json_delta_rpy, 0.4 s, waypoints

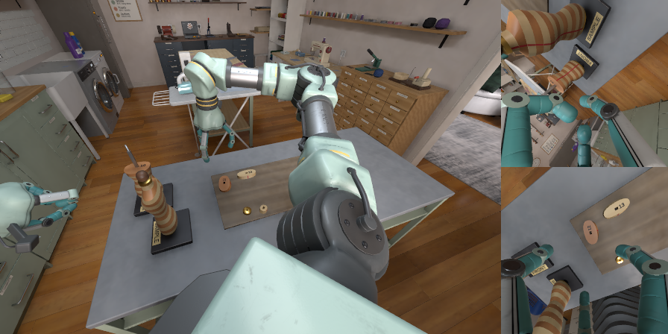R 447 -448 220, 4 0 -100, -98 17 -4, 104, tips 0 -60 147, 52 30 147, -52 30 147. L 561 -74 243, 24 -59 -77, -29 71 -64, 9, tips 0 0 147, 17 -9 108, -16 -10 108. Base. Head -59 42. Camera 70 -74 598, 38 -63 -67, -85 -52 0

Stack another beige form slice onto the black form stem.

{"right": {"position": {"x": -118.6, "y": -91.8, "z": -48.0}, "rotation": {"roll": -0.2, "pitch": -0.5, "yaw": 17.3}, "grip": 0.74, "thumb": {"thumb_x": 0.0, "thumb_y": -0.2, "thumb_z": 0.0}, "index": {"index_x": -0.1, "index_y": 0.2, "index_z": -0.1}, "middle": {"middle_x": 0.4, "middle_y": -0.6, "middle_z": -0.1}}, "left": {"position": {"x": 0.1, "y": 0.2, "z": -0.1}, "rotation": {"roll": -0.1, "pitch": 0.1, "yaw": 0.0}, "thumb": {"thumb_x": 0.0, "thumb_y": 0.2, "thumb_z": 0.1}, "index": {"index_x": -0.1, "index_y": -0.3, "index_z": -0.3}, "middle": {"middle_x": 0.0, "middle_y": 0.0, "middle_z": 0.5}}, "base": {"forward": -0.1, "left": -0.1, "turn_left": 0.0}}
